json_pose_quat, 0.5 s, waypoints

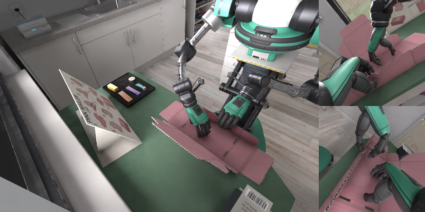R 518 -38 21, -1 -9 -100, 10 99 -9, 60, tips 15 10 125, 21 84 125, 4 85 125, -12 85 122, -28 87 109. L 447 40 52, 18 -11 -98, -98 7 -19, 24, tips 17 -31 124, 21 -70 125, 4 -70 125, -12 -70 121, -28 -71 110. Base. Camera 940 192 643, -46 -53 -71, -69 72 -9
{"right": {"position": [0.518, -0.038, 0.021], "rotation": [0.004, -0.049, -0.998, 0.044], "gripper": 0.060, "thumb": [0.015, 0.010, 0.125], "index": [0.021, 0.084, 0.125], "middle": [0.004, 0.085, 0.125], "ring": [-0.012, 0.085, 0.122], "little": [-0.028, 0.087, 0.109]}, "left": {"position": [0.447, 0.040, 0.052], "rotation": [0.029, -0.672, 0.732, -0.104], "gripper": 0.024, "thumb": [0.017, -0.031, 0.124], "index": [0.021, -0.070, 0.125], "middle": [0.004, -0.070, 0.125], "ring": [-0.012, -0.070, 0.121], "little": [-0.028, -0.071, 0.110]}, "base": [0.000, 0.000, 0.000]}

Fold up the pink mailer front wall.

{"right": {"position": [0.517, -0.041, 0.012], "rotation": [0.008, -0.049, -0.997, 0.055], "gripper": 0.062, "index": [0.020, 0.084, 0.125], "middle": [0.004, 0.088, 0.126]}, "left": {"position": [0.432, 0.041, 0.029], "rotation": [-0.140, -0.677, 0.723, -0.023], "gripper": 0.030, "thumb": [0.016, -0.025, 0.124], "little": [-0.028, -0.072, 0.110]}}
